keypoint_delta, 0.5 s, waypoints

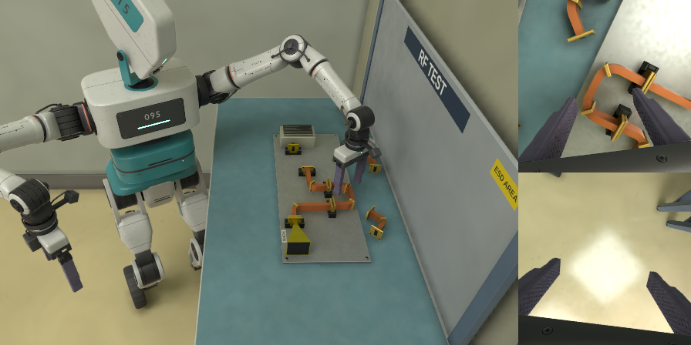R -483 903 628, -1 100 -2, 72 -1 -69, 124. L 297 932 982, 1 100 1, -81 1 -59, 79. Base. Camera 1019, 1 67 74, 100 -1 0

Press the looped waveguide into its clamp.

R500500500 L479500500533499470462501531 B500500500
